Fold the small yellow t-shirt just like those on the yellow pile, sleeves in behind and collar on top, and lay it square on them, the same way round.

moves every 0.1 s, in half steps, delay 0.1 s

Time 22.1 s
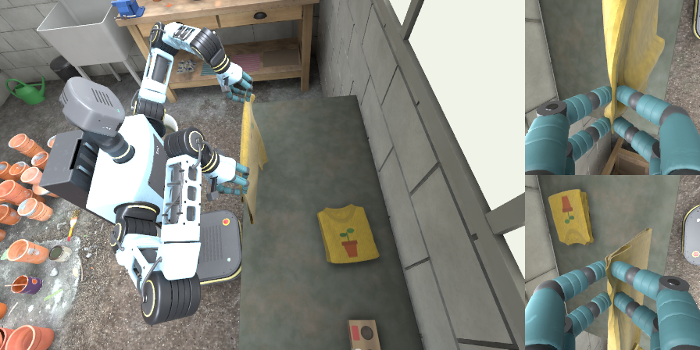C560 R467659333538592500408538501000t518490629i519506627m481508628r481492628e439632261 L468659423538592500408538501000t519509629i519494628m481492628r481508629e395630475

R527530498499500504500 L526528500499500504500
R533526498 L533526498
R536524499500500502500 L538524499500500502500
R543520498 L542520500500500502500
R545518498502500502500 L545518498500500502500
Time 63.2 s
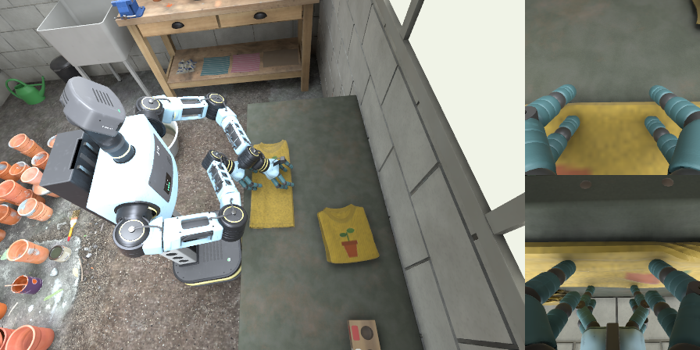C560 R466743387572570499502500600071t518456631i519544631m481543632r481457631e452690317 L500743386567575499499500400071t518544631i519456631m481456631r481543631e424696452

R500508498 L498510498e491520493
R498506498 L498506498e493518493
L498504498
hold
hold
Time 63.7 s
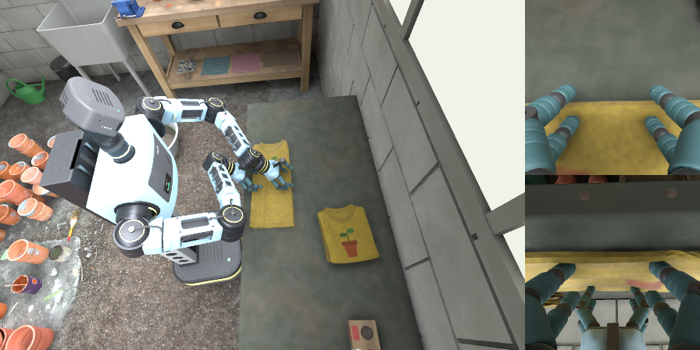C560 R466745387572570499502500600071t518456631i519544631m481543632r481457631e452690317 L500745386567574499498500400071t518544631i519456631m481456631r481543631e422700451

hold
Ri500501500 Lr500501500
Rt501499500i500501500 Lr500501500
Ri500501499 Lr500502499
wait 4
Rt500499500 Lm500500499
hold
hold
hold
Ri500500501
hold
Rt500498500 Lm500499501r500502501
hold
hold
Ri500501500
hold
hold
Rt500501500i500499500m500499500r500501500 Lt500499500i500501500m500502500r500500499
Rt500504500i500493500m500494500r500507500 Lt500497500i500505500m500505500r500496500
Rt500511500i500483499m500484499r500517499 Lt500500499i500501500m500501500r500500499e495510495
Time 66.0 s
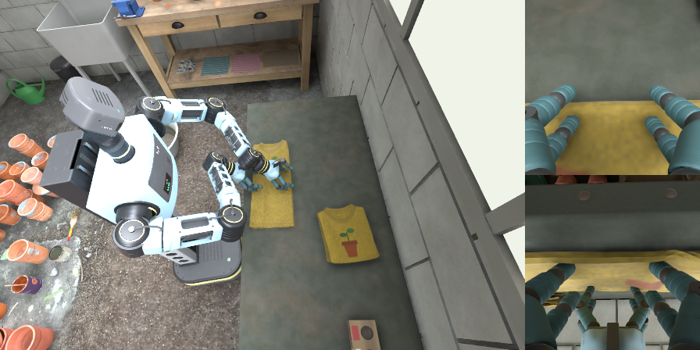C560 R466745387572570499502500600071t518456631i519543631m481543632r481458631e452690317 L500745386567574499498500400070t518543631i519457631m481456631r481543631e422700451

R500502498t500517498i500474496m500475496r500525496 Lt500496500i500507500m500507500r500493500
Ri500478497m500481497r500520497 L498502500t501500500i500499500m500501500r500499500
Rt500512499 Lr500499500
R498502500t500508500i500493500r500505500 Lt500501500
Ri500497500m500499500r500501500 Lt500499500i500500499m500503500r500498500
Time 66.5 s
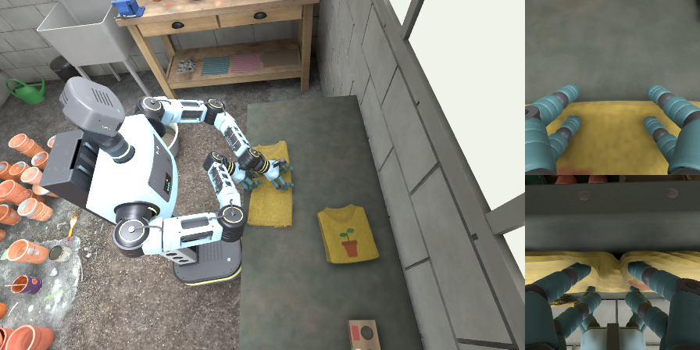C560 R467745387572570499502500600032t518473630i519522629m481520629r481481629e452690317 L500745386567574499498500400067t519542631i519459631m481458631r481542631e421701450

Rt500501500i500501501m500502501r500497501 Lt500497500i500505500m500505500r500494500
Rt501493501i500509501m500511502r500488502 Lt500499500i500501500m500501500r500498500
Rt501487501i500517502m500518502r500481502 Lt500496500i500506500m500507500r500493500
Rt501486501i500518502m500518502r500481502 Lt499500500i500499500m500502500r500499500
Rt500486500i500518501
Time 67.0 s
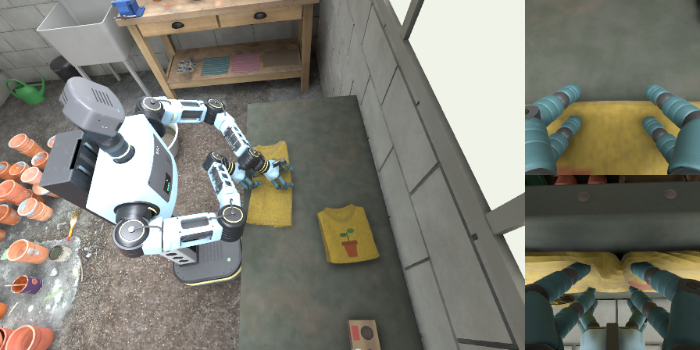C560 R466745387572570499501500600048t519467631i519531631m481534631r481467631e452690317 L500745386567574499498500400060t519539631i519463631m481459631r481540631e421701450

Rt500489500i500515500m500506500 Lt500502500
Rt500491500i500513500 Lt500501500
R500502498t500497500i500507500m500499500r500501500 Lt500498500i500501500m500503500r500497500
Rt500505500i500493500m500494500r500506500 Lt500497500i500505500m500505500r500495500
Rt500512499i500481498m500484498r500516498 Lt500499500i500501500m500501500r500498500
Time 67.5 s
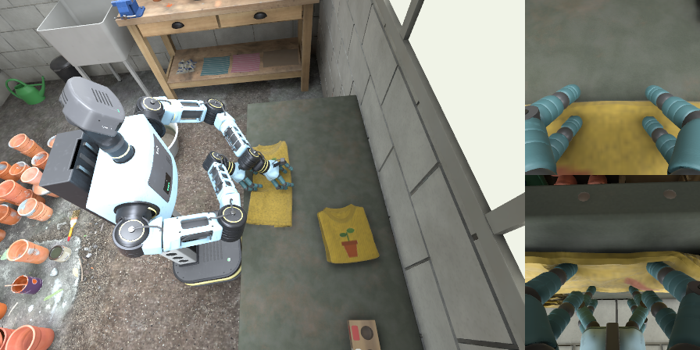C560 R466745387572570499501500600066t518459631i519541631m481538631r481461631e452690317 L500745386567574499498500400061t518538631i519462631m481459631r481540631e421701450

Rt500519498i500471495m500474495r500526495 Lt500497500i500506500m500506500r500493500
Rt500519497i500471494m500476494r500524494 Lt500498500i500501500m500503500r500497500
Rt500514498i500481496m500485497r500515497 Lt500497500i500504500m500505500r500495500
Rt500508499i500491498m500494499r500506499 Lt500499500i500501500m500501500r500499500
Rt500502501i500500501m500502502r500498502 Lt500498500m500505500r500495500
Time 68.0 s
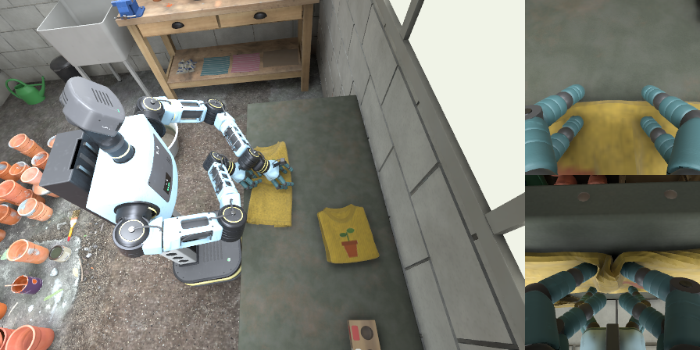C560 R466745387572570499501500600017t518480629i519513627m481513627r481487627e452690317 L500745386567574499499500400054t518536631i519466631m481461631r481538631e421701450

Rt500494502i500510503m500511503r500489503 Li500502500m500503500r500497500
Rt500487502i500518504m500519504r500481504 Lt500492499i500511498m500512499r500488499
Rt500486502i500520503m500519503r500482503 Lt500499500i500500499m500505500r500496500
Rt501487501i500519502 Li500498500
Rt501490500i500517501
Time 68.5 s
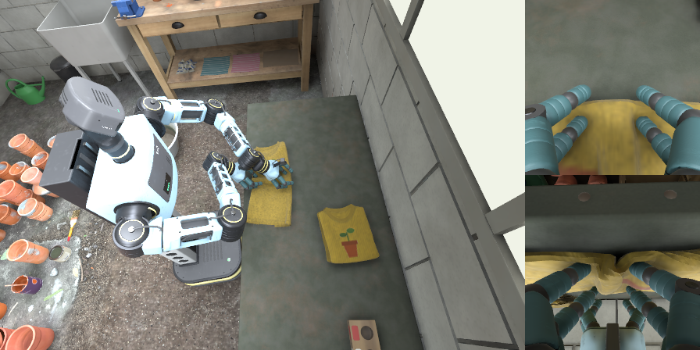C560 R466745387572570499501500600044t518469631i519528630m481531631r481469631e452690317 L500745386567574499499500400047t518532631i519469630m481465631r481534631e421701450

Rt501492500i500514501r500497500
Rt500497501i500507501m500499500r500501500 Lt500499499i500501500m500503500r500498500
Rt500504500i500494500m500494499r500506499 Lt500497500i500505500m500505500r500496500
Rt500512499i500481497m500484497r500517497 Lt500499500i500501500m500501500r500499500
Rt500519496i500470493m500474493r500526493 Lt500497500i500504500m500505500r500495500
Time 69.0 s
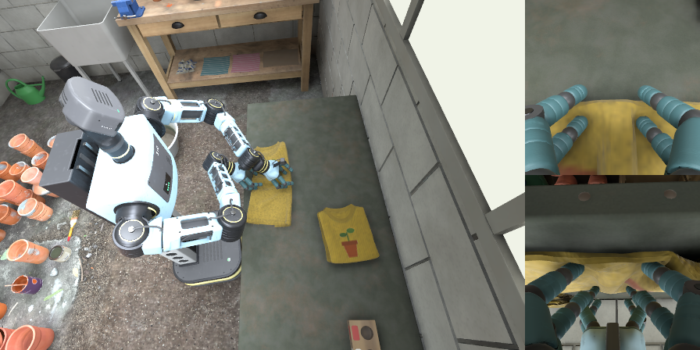C560 R466745387572570499502500600050t518467631i519533631m481529630r481472631e452690317 L500745386567574499498500400046t518532631i519469631m481466631r481534631e421701450

Rt500519496i500471492m500475493r500525492 Lt500499500i500501500m500503500r500498500
Rt500514497i500480495m500484496r500516495 Lt500497500i500504500m500505500r500496500
Rt500506500i500493499m500495500r500505500 Lt500499500i500501500m500501500r500499500
Rt500501501i500501502m500503503r500497503 Lt500498500i500502500m500505500r500495500
Rt500494502i500510504m500511504r500488505
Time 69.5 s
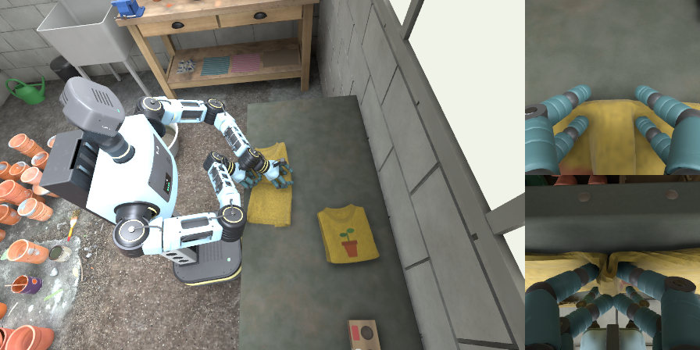C560 R466745387572570499502500600009t518484629i519509626m481508626r481493626e452690317 L500745386567574499499500400042t518529631i519471631m481466631r481533631e421701450

Rt500489502i500517504m500518504r500481504
Rt500488503i500518504m500518504r500481504 Lm500505500
Rt500489502i500517503r500487502 Lt500495499i500508498m500508499r500492499
Rt500492501i500515502 Lt500499500i500501500m500501500r500499500
Rt501493500i500513501 Li500499500m500503500r500498500
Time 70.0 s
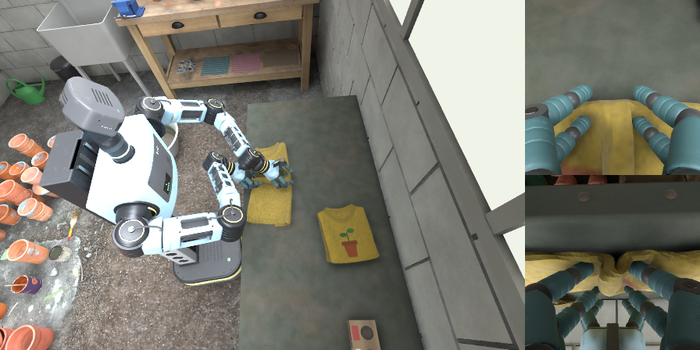C560 R466745387572570499502500600037t518472631i519526630m481527631r481473631e452690317 L500745386567574499499500400034t518526631i519475630m481470631r481529631e421701450

Rt501498501i500507501m500499500r500501500 Lt500500501i500499500m500503500r500498500
Rt500504500i500495500m500493499r500506499 Lt500498500i500503500m500504500r500496500
Rt500512497i500482496m500483495r500516496 Lt500499500i500501500m500501500r500499500
Rt500518494i500472491m500474490r500525491 Lt500497499i500504499m500505499r500495499
Rt500517495i500473491m500477491r500522492 Lt500499500i500501500m500503500r500498500
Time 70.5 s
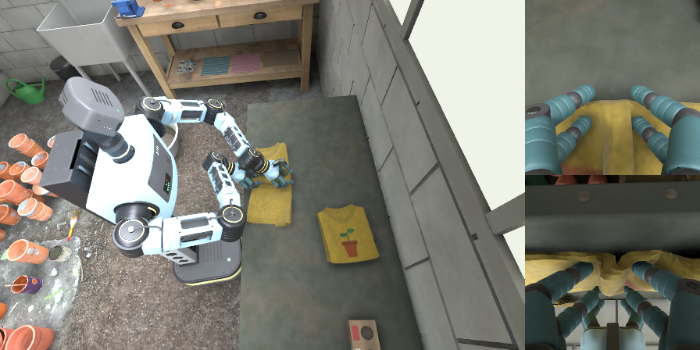C560 R466745387572570499501500600022t518480629i519518629m481515628r481485628e452690317 L500745386567574499498500400034t518525631i519475631m481470631r481529631e421701450

Rt500511498i500484495m500487496r500513496 Lm500505500r500495500
Rt500503501i500496501m500499502r500501502
Rt500501502i500501502m500503503r500497503 Lm500505500
Ri500501502m500503503 Lt500498500i500502501m500505500r500495500
Rt500499501i500502501m500504502r500496502 Lm500505500
Rt500496502i500507503m500509503r500492503 Li500501500m500503500r500498500
Rt500493502i500511503m500512503r500488503 Lt500493498i500510497m500512497r500489497
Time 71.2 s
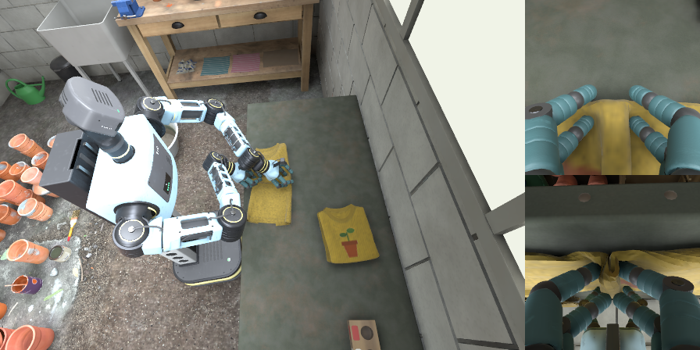C560 R466745387572570499502500600008t518486629i519510628m481509628r481490628e452690317 L500745386567574499499500400029t518523631i519478631m481472631r481525631e421701450

Rt500492502i500512503m500512503 Lt501500500i500501500m500503500r500499500
Rt500492501i500512502r500492501 Lt500495499i500509498m500510498r500490498
Rt500493501i500511502 Lt500503501i500496501m500502501r500501501
Ri500510502m500502500
Rt501498501i500505502m500499500r500501501 Lt500501501i500496501m500502500r500500501
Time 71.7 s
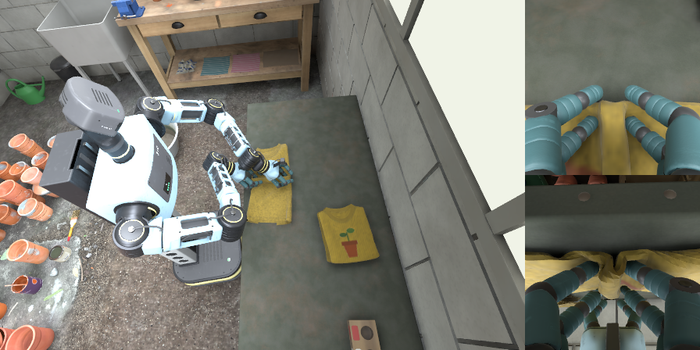C560 R466745387572570499502500600026t518478631i519520630m481522631r481478631e452690317 L500745386567574499499500400021t519520630i519483630m481477631r481521631e421701450

Rt501503499i500496499m500493498r500506499 Lt500498500i500503500m500504499r500497499
Rt500509497i500487496m500485495r500514496 Lt500499500i500500501m500502500r500499500
Rt500514495i500479493m500479492r500520492 Lt500497499i500504499m500506499r500495499
Lt500498500i500500501m500502500r500499500
Rt500511497i500484494m500486494r500514494 Lt500498499i500504499m500504499r500496499
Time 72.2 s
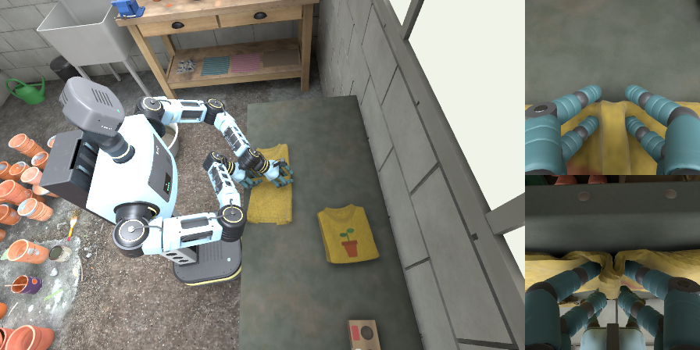C560 R466745387572570499501500600007t518487628i519510627m481507627r481492627e452690317 L500745386567574499499500400021t518519631i519482631m481478631r481520631e421701451

Rt500506499i500491497m500494498r500506498 Lt500500501i500500501m500501500r500500501
Rt500503500i500496499m500499501r500501501 Lt500498500i500504499m500506499r500495499
Rt500502501i500498500m500501502r500499502 L500502498t500501500i500500501m500501500r500500501
Rt500501500i500499500r500499501 Lt500498500i500501500m500505500r500497500
Rt500501501i500500501m500502502r500498502 Lm500505500r500497500
Ri500500501
Rm500502501r500498501 Lt500497499i500508498m500508498r500492498
Rt500503500i500497500m500499500r500502500 Lt500499500i500501500m500502500r500498500
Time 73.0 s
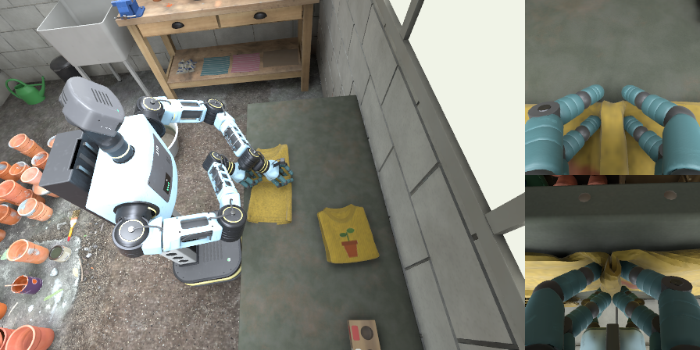C560 R466745387572570499502500600006t518488630i519510629m481508629r481490629e452690317 L500745386567574499498500400015t518516631i519485631m481480631r481518631e421701450

Rt500502500i500498500m500499500r500501500 Lt500497499i500505498m500507498r500494498
Rt500501500i500499500m500500501r500500501 Lt500490496i500514494m500518493r500484493
Rm500501501r500498501 Lt500501501i500499501m500503500r500499500
Ri500500501m500502501 Lt500496499i500507498m500510497r500491497
Rm500501500 Lt500504502i500495503m500498501r500503502
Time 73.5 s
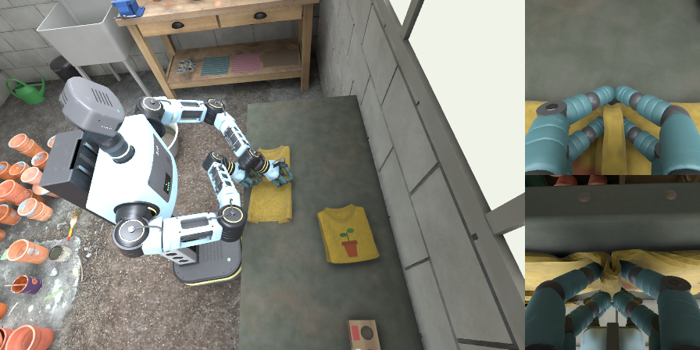C560 R466745387572570499502500600006t518488630i519510630m481508630r481490630e452690317 L500745386567574499498500400004t518512630i519492629m481487630r481511629e421701450

Rt500504498i500495498m500496498r500504498 Lt500496499i500506498m500507498r500493498
Rt500505499i500494498m500494498r500505498 Lt500502501i500497502m500498501r500502501
Rr500506498 Lt500496499i500506498m500508498r500493498
Rt500506498i500493497m500495498r500505498 Lt500502501i500497502m500499501r500501501
Rt500511495i500484493m500488494r500513494 Lt500495498i500508497m500509497r500491497
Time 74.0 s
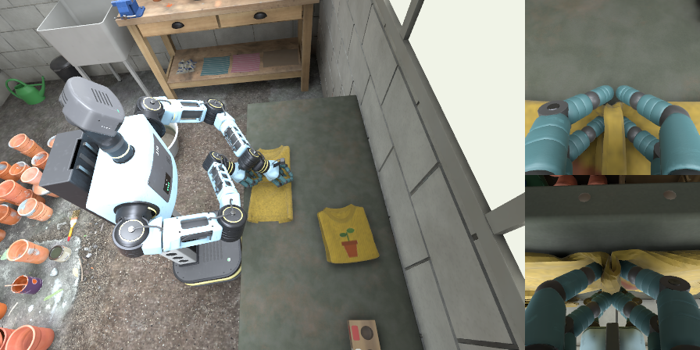C560 R466745387572570499501500600005t518488631i519510630m481506629r481493629e452690317 L500745386567574499498500400000t518510630i519495629m481488630r481511630e421701450

Rt500514493i500480490m500484491r500517491 Lt500502501i500497502m500499501r500501501
Lt500494498i500508496m500511496r500490496
Rt501513494r500515492 Lt500502501i500498501m500500501r500501500
Lt500494498i500509496m500511496r500489496
Lt500501501i500498501m500501500r500499500
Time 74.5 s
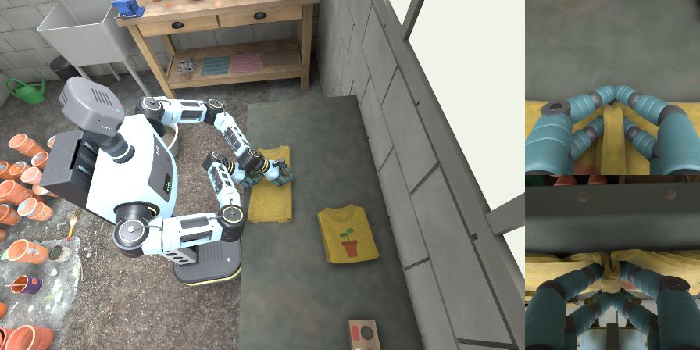C560 R466745387572570499501500600004t518489630i519509630m481505629r481494629e452690317 L500745386567575499498500400000t518509630i519495629m481488630r481510630e421701450

Lt500495498i500508497m500510496r500490496
Rt500514494i500480490m500484491r500516491 Lt500502501i500497502m500498501r500502501
Rt500522488i500469480m500473481r500527482 Lt500497501i500501502
Rt500526484i500463472m500467474r500533474 Li500501502
Rt500527484 Li500503501
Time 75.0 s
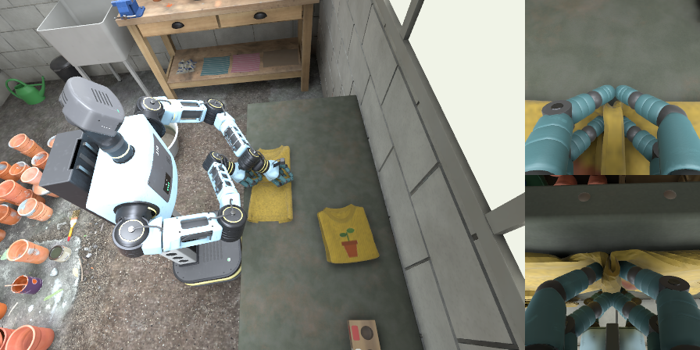C560 R466745387572570499501500600003t518490630i519509630m481504628r481494628e452690317 L500745386567574499498500400000t518509631i519495631m481487631r481511630e421701450

Lt500494500i500505500
Rm500468474 Lt500494499
Lt500493499
Lt500492496i500513494m500508497r500492497
Lt500482489i500528482m500523488r500477488
Lt500473481i500541468m500536476r500464476
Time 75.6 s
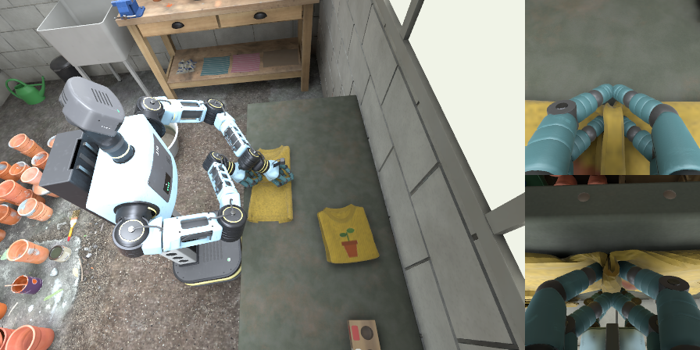C560 R466745387572570499502499600003t518490630i519509629m481504628r481495628e452690317 L500745386567575499498500400000t518506632i519495633m481488630r481510630e421701450

Lt500470479i500543462m500539471r500462471
Li500543462
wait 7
R500500498 L500498500
R500496498 L500496500e495510495
R500490498 L500490498e493514495
R498484498 L500484498m500537472e493514493
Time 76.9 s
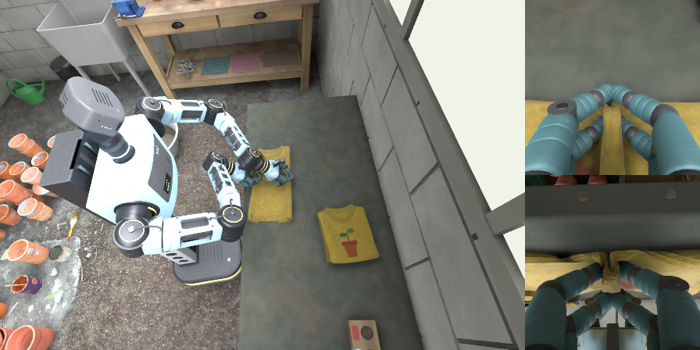C560 R466745387572570499502500600003t518490630i519509629m481504628r481495628e452690317 L500745387567575499499500400000t518504631i519495632m481490630r481508630e421702450

R498476498 L500474498
R498468498 L498468500
R498460498 L498460500
R498454498 L498454500
R498448500 L500446498
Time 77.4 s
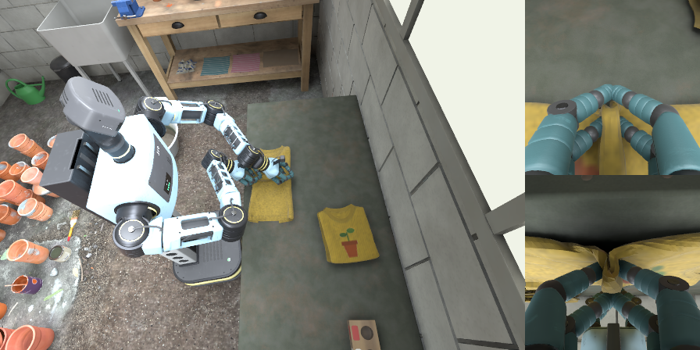C560 R466739387572570499501500600003t518490630i519509629m481504628r481495628e454688317 L500739386567575499498500400000t518504631i519495632m481490630r481508630e421702450

R498442498 L500442498
R498440498 L500438498e516478502
R498438498502500498500 L498438498e518476502
R498438498504500499500 L500436498
R500436498506500499500e511470493 L500438498
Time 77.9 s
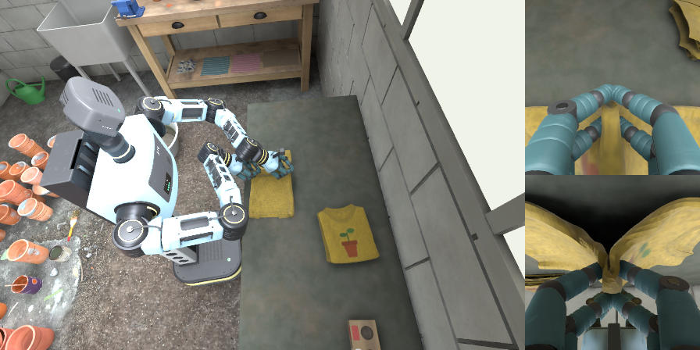C560 R466726387572570500501499600003t518490630i519509630m481504628r481495628e455683316 L500726386567574499498500400000t518504631i519495632m481490630r481508630e424697451

R502436498506500499500e513458494 L502436500
R502438498506500499500e515446492 L502438498
R502438498506500499500e513442496 L502438498
R502438498506500501500e511438495 L504436499
R503438496506500501500e509436493 L504436499
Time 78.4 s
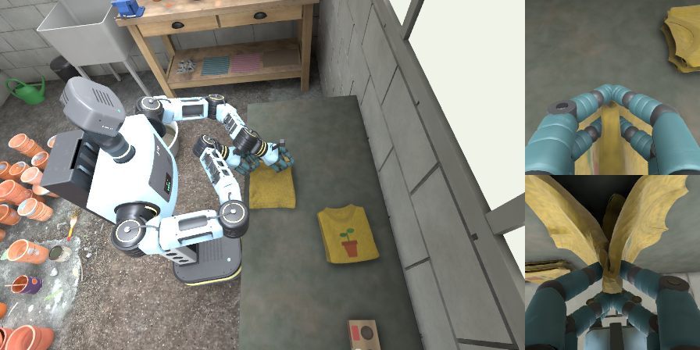C560 R467713386572569503501494600003t518490630i519509630m481504628r481495628e458672315 L501713387567574499498500400000t518504631i519495632m481490630r481508630e427692450

R504438497506500501500e507430493 L506436499
R504438497506500499500e505430491 L504438499e513486496
R506438497506500499500e501432490 L504438499e517474490
R506442499e499434490 L504442499e517472490
R504446499506500501500e495438489 L506446499e517470490
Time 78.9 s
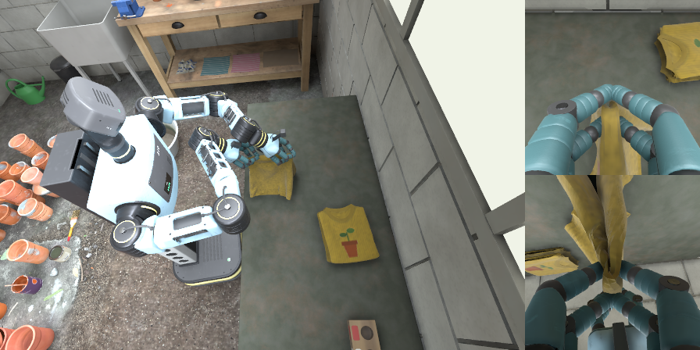C560 R469700386572569507501490599003t518490630i519509630m481504628r481495628e459657313 L503700387567574499498500400000t518504631i519495632m481490630r481508630e431687448

R504454499e495448489 L506454501
R502460498504500501500e496456487 L504460501
R502468498e495464491 L502468498
R502474498e495470493 L500474498
R502482498502502500500e497480494 L500482498
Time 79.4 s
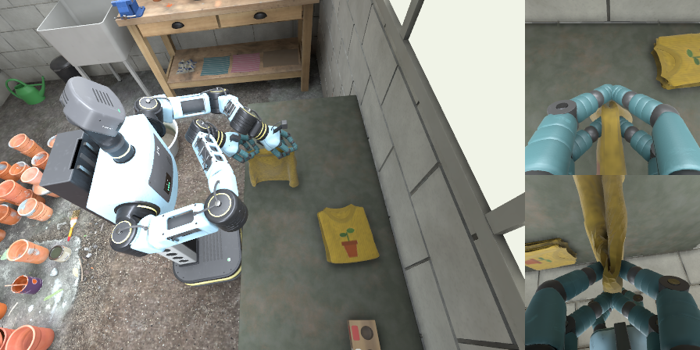C560 R470691386572569508501487599003t518490630i519509630m481504628r481495628e458648311 L504691387567574499498500400000t518504631i519495632m481490630r481508630e434683447

R500488498 L500488500
hold
hold
hold
L498498498
